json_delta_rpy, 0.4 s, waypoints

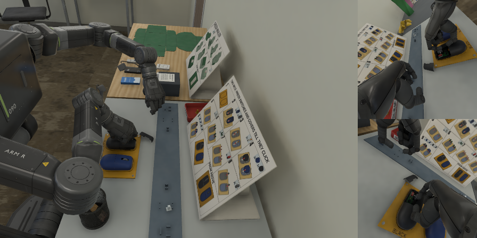R 372 52 837, -9 10 -99, 100 2 -9, 7, tips 18 31 107, 18 62 108, 7 44 63, -10 41 57, -22 42 52. L 466 186 877, 0 0 -100, -38 93 0, 14, tips 18 -26 107, 17 -68 108, 6 -43 74, -10 -41 66, -22 -39 59. Base. Camera 525 -576 1493, 6 76 -65, 100 -2 7

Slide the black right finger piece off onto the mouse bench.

{"right": {"position": {"x": 17.4, "y": -9.1, "z": 8.2}, "rotation": {"roll": 0.0, "pitch": 0.0, "yaw": 6.9}, "grip": 0.00, "thumb": {"thumb_x": 0.0, "thumb_y": 5.0, "thumb_z": -3.1}, "index": {"index_x": 1.0, "index_y": -5.6, "index_z": -2.6}, "middle": {"middle_x": 0.0, "middle_y": 0.1, "middle_z": -0.2}, "ring": {"ring_x": -0.3, "ring_y": 0.2, "ring_z": -0.2}, "little": {"little_x": 0.7, "little_y": -0.7, "little_z": 0.6}}, "left": {"position": {"x": -0.4, "y": 0.0, "z": 0.4}, "thumb": {"thumb_x": 0.0, "thumb_y": -0.1, "thumb_z": 0.0}, "index": {"index_x": -0.2, "index_y": 0.1, "index_z": 0.0}, "middle": {"middle_x": 0.0, "middle_y": 0.1, "middle_z": 0.1}, "ring": {"ring_x": 0.0, "ring_y": -0.2, "ring_z": -0.4}, "little": {"little_x": 0.5, "little_y": -0.2, "little_z": -0.7}}, "base": {"forward": -0.1, "left": 0.1, "turn_left": 0.0}}
